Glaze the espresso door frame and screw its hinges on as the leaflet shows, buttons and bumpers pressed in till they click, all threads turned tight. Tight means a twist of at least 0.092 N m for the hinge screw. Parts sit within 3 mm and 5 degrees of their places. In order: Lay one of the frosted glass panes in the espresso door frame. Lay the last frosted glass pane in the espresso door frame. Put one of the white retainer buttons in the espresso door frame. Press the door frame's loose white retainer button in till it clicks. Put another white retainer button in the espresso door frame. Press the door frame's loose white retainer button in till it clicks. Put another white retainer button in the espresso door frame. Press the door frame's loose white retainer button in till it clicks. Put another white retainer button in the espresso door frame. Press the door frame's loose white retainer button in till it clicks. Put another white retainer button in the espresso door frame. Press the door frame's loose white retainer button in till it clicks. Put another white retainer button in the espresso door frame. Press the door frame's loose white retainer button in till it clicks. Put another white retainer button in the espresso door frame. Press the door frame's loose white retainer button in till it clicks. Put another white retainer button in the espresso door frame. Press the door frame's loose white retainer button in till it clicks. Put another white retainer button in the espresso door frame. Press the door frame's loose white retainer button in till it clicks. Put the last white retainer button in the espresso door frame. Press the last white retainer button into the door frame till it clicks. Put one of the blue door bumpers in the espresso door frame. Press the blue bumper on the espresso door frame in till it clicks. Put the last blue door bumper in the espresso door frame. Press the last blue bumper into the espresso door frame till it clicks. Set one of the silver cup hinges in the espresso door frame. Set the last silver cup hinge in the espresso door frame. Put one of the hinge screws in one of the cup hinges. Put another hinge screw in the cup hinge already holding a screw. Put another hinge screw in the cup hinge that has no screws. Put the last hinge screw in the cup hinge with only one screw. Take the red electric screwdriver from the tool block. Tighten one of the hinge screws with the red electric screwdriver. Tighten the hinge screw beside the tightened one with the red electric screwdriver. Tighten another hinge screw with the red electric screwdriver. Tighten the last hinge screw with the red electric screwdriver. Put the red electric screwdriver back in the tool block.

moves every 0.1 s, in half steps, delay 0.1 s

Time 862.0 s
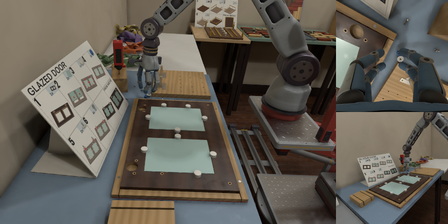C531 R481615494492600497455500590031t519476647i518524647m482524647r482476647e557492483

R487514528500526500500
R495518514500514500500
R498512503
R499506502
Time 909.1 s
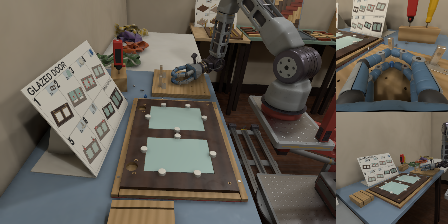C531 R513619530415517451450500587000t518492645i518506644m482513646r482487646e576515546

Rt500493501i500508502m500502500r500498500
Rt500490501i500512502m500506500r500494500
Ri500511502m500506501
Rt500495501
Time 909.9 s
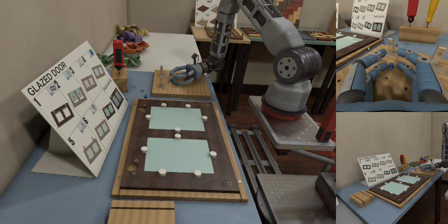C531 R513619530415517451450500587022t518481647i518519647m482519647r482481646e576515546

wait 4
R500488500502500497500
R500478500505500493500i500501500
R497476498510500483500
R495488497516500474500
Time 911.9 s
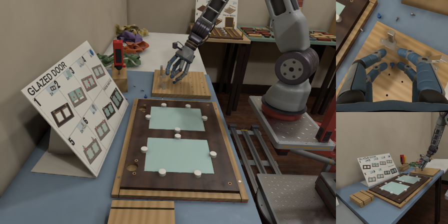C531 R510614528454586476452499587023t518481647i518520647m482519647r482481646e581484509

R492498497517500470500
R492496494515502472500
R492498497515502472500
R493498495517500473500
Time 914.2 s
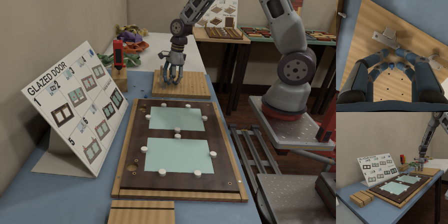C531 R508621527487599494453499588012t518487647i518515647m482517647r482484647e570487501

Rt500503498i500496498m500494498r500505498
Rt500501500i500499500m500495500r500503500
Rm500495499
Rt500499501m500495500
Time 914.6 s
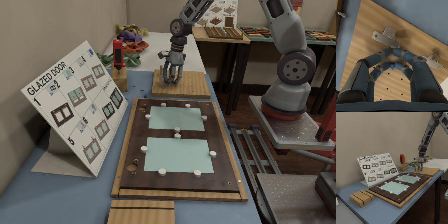C531 R508621527487599495453499588004t518490646i518510647m482514647r482488647e570487501

Rm500494499r500503499
hold
Rm500493499
R501504498m500493498r500504499
R501498498m500492498
R501492498r500505499
R501484498m500492498
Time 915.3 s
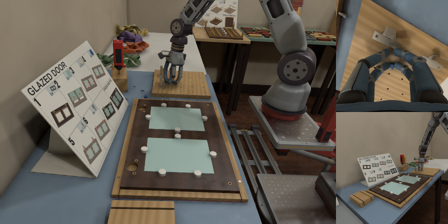C531 R508620527487599494453499588005t518490647i518511647m482512647r482487648e570487501

R500482500r500507498
hold
R499496502m500493497r500508497
Rr500509497
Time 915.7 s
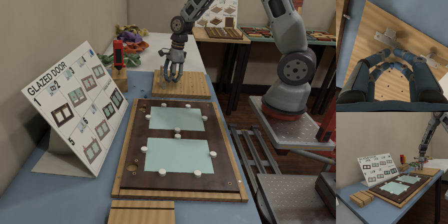C531 R508618527487599494453499588005t518490647i518511647m482511648r482487648e572486500

hold
Rm500492496r500510496
R503496492499498502500m500492496
R506486477498494503500r500510495
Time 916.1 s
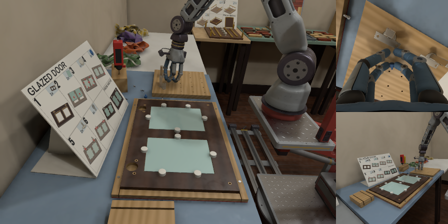C531 R508618527487599494453499588005t518490647i518511647m482511647r482487648e572486500

R515478452494486508500r500510495
R523478420490478515500r500510495
R529482400486474520500m500491496r500511496
R531486392485472521500m500490496
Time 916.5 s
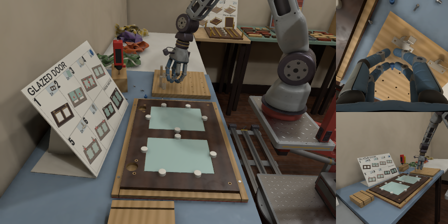C531 R511614515480597487443499582005t518490647i518511647m482512647r482488647e577482496

R532488390483470520500r500511496
R533490388482470519500
R530492389480470518500m500489496
R530494389480470515500
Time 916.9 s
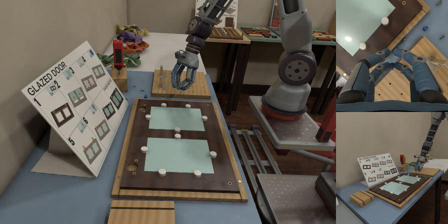C531 R517611492471592472428499569005t518490647i518511647m482512647r482488647e584477489

R530494389480470515500r500512496
R531494387478472514500r500512496
R530494389476472513500m500488495r500512495
R529494388476470513500r500513495
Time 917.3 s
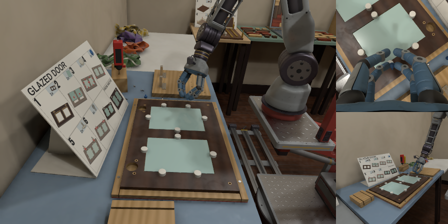C531 R523610468470584454415499553005t518490647i518511647m482512647r482488647e586475484

R529496388475470511500
R529498388473470510500m500487495
R527498389474470509500r500513494
R529498388475470507500
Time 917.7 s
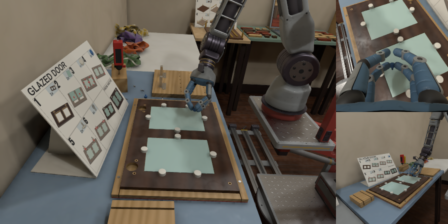C531 R529609444475572435406499535005t518490647i518511647m482512647r482488647e582476479

R529498388474470506500m500486495
R529500388472470505500r500513494
R529500388473470503500m500486494
R529500388474470501500m500486494
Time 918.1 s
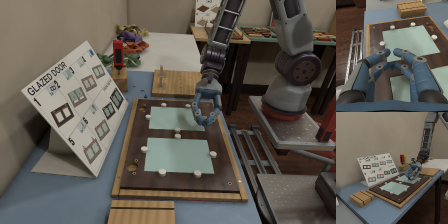C531 R535608421488559420401499515005t518490647i518511647m482512647r482489647e573481472

R527502387473470500500m500485494r500514494
R527504387473470500500m500485494
R527504387472470497500
R527504387473470496500
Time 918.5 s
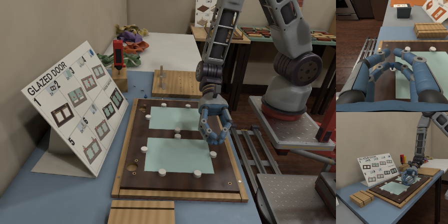C531 R541608397505544411400499494005t518490647i518511647m482512647r482488647e562488460

R526508388473472496500m500485493r500515493
R525510393476472495500
R520516414479478495500m500484493
R512520445486486495500
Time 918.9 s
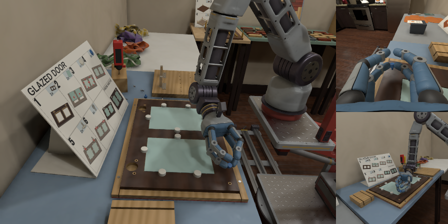C531 R547609375525529407403499474005t518490647i518511647m482512647r482488647e554499444

R506520475492492497500
Rm500484493r500516493
R501504498
hold
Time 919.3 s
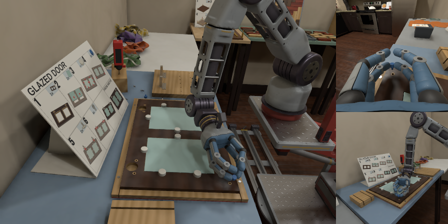C531 R548612370530524408405499469005t518490647i518511647m482512647r482488647e550506437

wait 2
R499508502m500483492r500517492
R498516503
R496520502
R499518502
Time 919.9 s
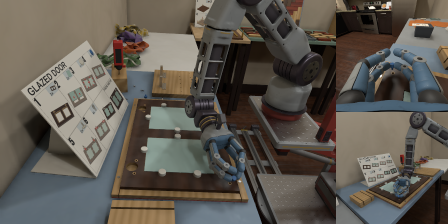C531 R548614370530524408405499469005t518490647i518511647m482511647r482488647e549507437

R500514500
R498508499
R500506497m500482492r500518492
hold
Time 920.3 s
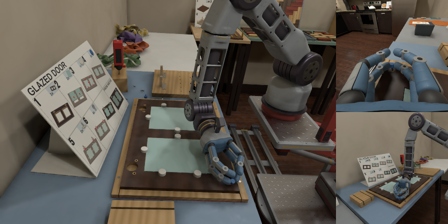C531 R548617370530524408405499469005t518490647i518511647m482511647r482488647e547510436

R500504500
R499506504
R499506504r500518491
R499504504
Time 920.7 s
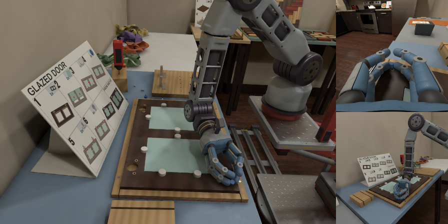C531 R547617370530524408405499469005t518490647i518511647m482511647r482488647e546510436

R498502506r500519491
R498502506
Rm500481491
hold
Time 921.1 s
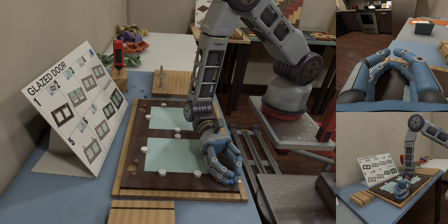C531 R547618371530524408405499469005t518490647i518511647m482511647r482489647e546511437

hold
hold
hold
Rm500480491
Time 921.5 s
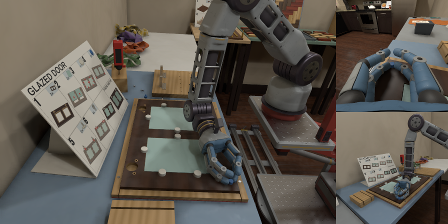C531 R547618372530524408405499469005t518490647i518511647m482511647r482489646e546511437

hold
hold
hold
hold
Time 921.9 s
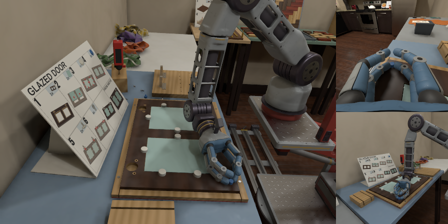C531 R547618371530524408405499469005t518490647i518511647m482511647r482489646e546511437

Rr500519492
hold
hold
Rt500499500i500501500
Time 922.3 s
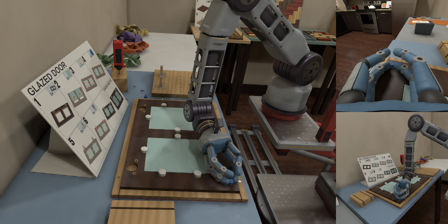C531 R547618371530524408405499469005t518490647i518511647m482511647r482489647e546511437

Rt500496500i500504500m500484491r500515492
Rt500492500i500507500m500488492r500510493
Rm500489492r500509493
Rm500491493r500508494
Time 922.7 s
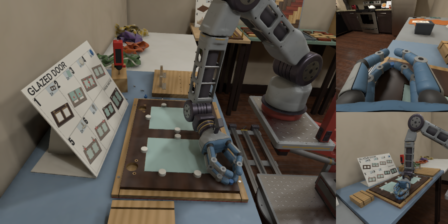C531 R547618371530524408405499469012t518486647i518514647m482511646r482489646e546511437

Ri500502500m500492495r500507495
Rm500493496r500506496
Rm500494497r500505497
Rm500496498r500504498
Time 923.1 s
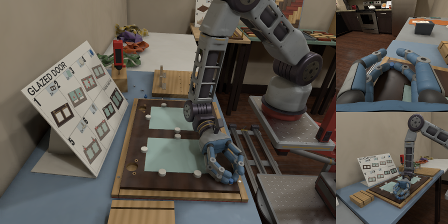C531 R547618371530524408405499469020t518482647i518518647m482511644r482488644e546511437

Rm500497499r500503499
Rm500498500r500502500
Rm500499500r500501500
Rm500500501r500500501
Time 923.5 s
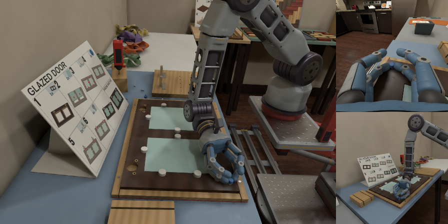C531 R547618371530524408405499469020t518482647i518518647m482512644r482487644e546511437

Rm500501501r500499501
Rm500502501r500499501
Rm500503501r500497501
R500494500m500504502r500496502
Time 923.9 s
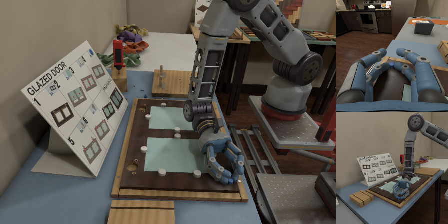C531 R547618371530524408405499469020t518482647i518518647m482513645r482486645e546511437

R501484498
R503480500m500503501
R506482499r500499500
R512488501
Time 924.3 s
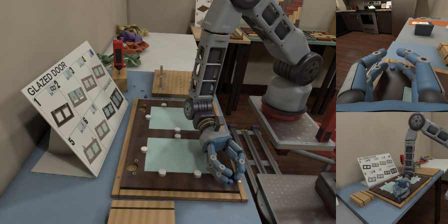C531 R547615371530524408405499469020t518482647i518518647m482517647r482483647e547508437

R520496502
R522504503
R514508500
R507512500
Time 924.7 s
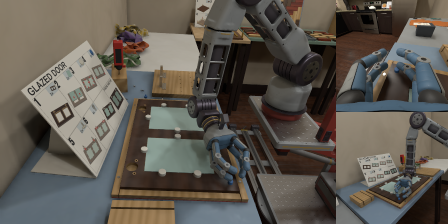C531 R551614372530524408405499469020t518482647i518518647m482518647r482482647e549507437

R502514501
R500516500
R500516500
R500518500
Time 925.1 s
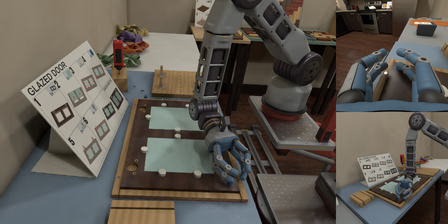C531 R552616372530523407405499469020t518482647i518518647m482518646r482482647e547509436

hold
hold
hold
R502494501m500502501
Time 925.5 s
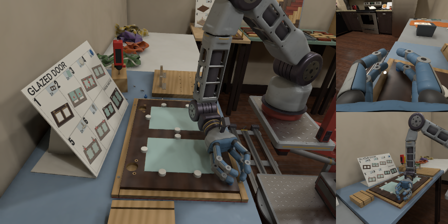C531 R551617372530523407405498469020t518482647i518518647m482517646r482482647e547510436

R499476504507500497500t500499500i500502500m500503501r500498500
R489464522512502501500m500504501
R474462543521502505500m500502500
R462472564530504509500
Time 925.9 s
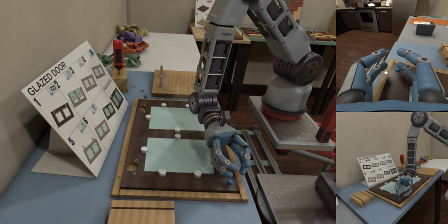C531 R550612375529528408405499470022t518481647i518519647m482520647r482481647e551504439

R457484575536504511500m500499500
R453492582538504512500
R453494582538502512500
R452494581539502511500
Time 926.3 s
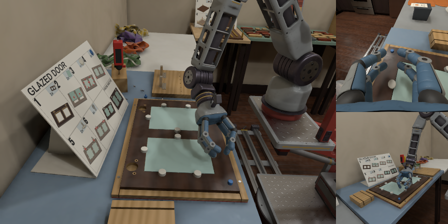C531 R541609391523552418404499472023t518481647i518520647m482520647r482480647e560491451

R452496581539502511500
R452496581539504511500
R453498580539504511500
R451498578541504512500
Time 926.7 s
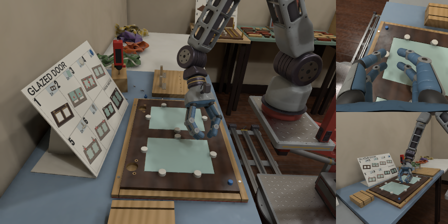C531 R531609408517573434403499475023t518481647i518520647m482519647r482480647e569484459

R453498580541502512500
R453498580540502509500
R453500580540502509500
R451500578540504509500
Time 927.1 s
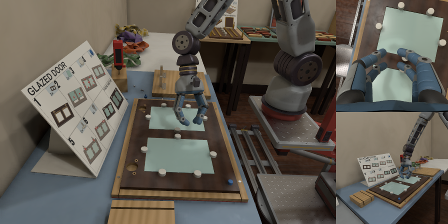C531 R522609425510589456403499477023t518481647i518520647m482519647r482480647e574480463

R453500580542504510500
R453502580542504510500
R451502578540502509500
R451504578541502507500
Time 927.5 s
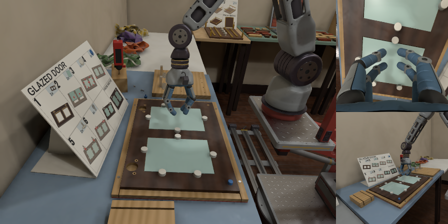C531 R512609443502598483402499480023t518481647i518520647m482519647r482480647e575480464

R451504578541504507500
R453504580541504507500
R453506580541502507500
R453506580541502507500
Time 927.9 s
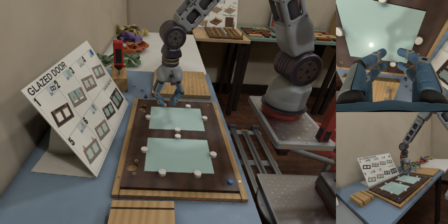C531 R502610460497599510402499482023t518481647i518520647m482519647r482480647e572482464

R453508580541504507500
R453508580541504507500
R450510580541502507500
R452510581541502507500
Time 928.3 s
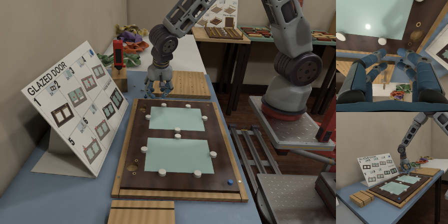C531 R492611477493593537401499484023t518481647i518520647m482519647r482480647e564486463

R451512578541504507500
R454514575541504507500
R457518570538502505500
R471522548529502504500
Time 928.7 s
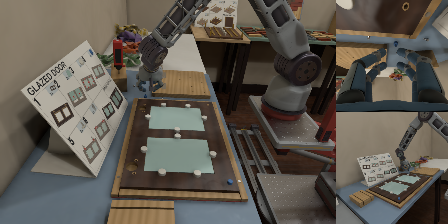C531 R483613494491579561401499487023t518481647i518520647m482519647r482480647e554494463

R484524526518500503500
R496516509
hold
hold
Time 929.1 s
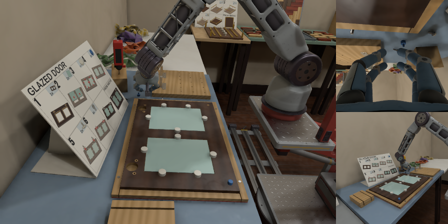C531 R480616500490572569401499487023t518481647i518520647m482519647r482480647e548500463

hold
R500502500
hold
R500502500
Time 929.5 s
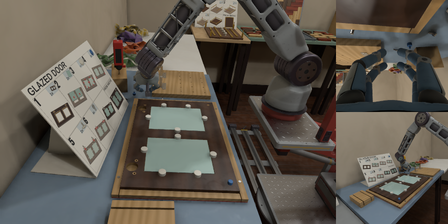C531 R480616500490572569401499487023t518481647i518520647m482519647r482480647e548500463

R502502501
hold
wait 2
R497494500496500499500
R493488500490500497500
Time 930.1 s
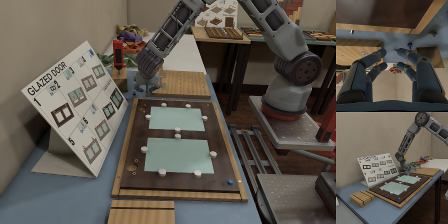C531 R480616500490572569401499487023t518481647i518520647m482519647r482480647e548500463

R487490501479498495500
R484498501469496495500
R482500502465494494500
R480502503463494493500
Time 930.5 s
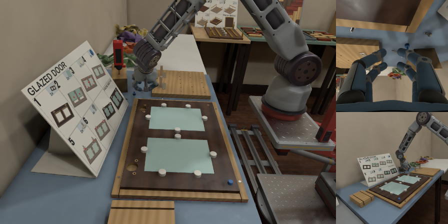C531 R478615500491581559401499486023t518481647i518520647m482519647r482480647e550498467

R479502502463494493500
R479502502463494493500
R479502502463494493500
R480504503464496492500
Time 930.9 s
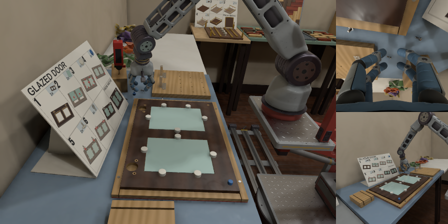C531 R474616500493593536402500481023t518481647i518520647m482519647r482480647e550497474

R480504503464496492500
R479506502464494492500
R482506502466494493500
R483508500469494492500
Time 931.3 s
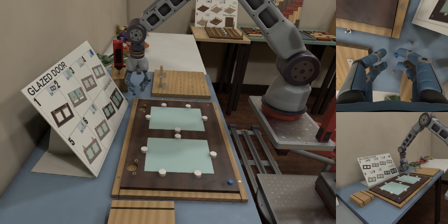C531 R470617500497599511402500478023t518481647i518520647m482519647r482480647e548500482

R487508501476496495500
R493510503485498497500
hold
R500502500
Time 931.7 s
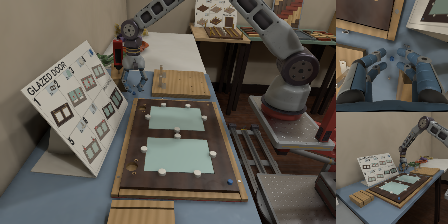C531 R467618499501600494403500475023t518481647i518520647m482519647r482480647e544505487

hold
hold
R500518500
R500534500500498500500
R501542498
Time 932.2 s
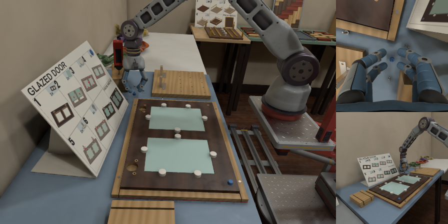C531 R467620499501600494403499475023t518481647i518520647m482519647r482480647e544506488

R501532498
R500520500
hold
Rm500501500
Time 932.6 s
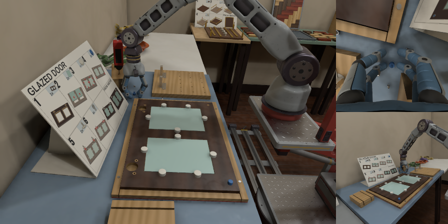C531 R467626499501600494403499474023t518481647i518520647m482519647r482480647e542509488

Rt500502500i500497500m500499500r500502500
Rt500506500i500494500m500495500r500505500
R500504500m500496500
Rt500506500i500494500m500496500r500505500
Rt500504500i500495500m500495500r500505500
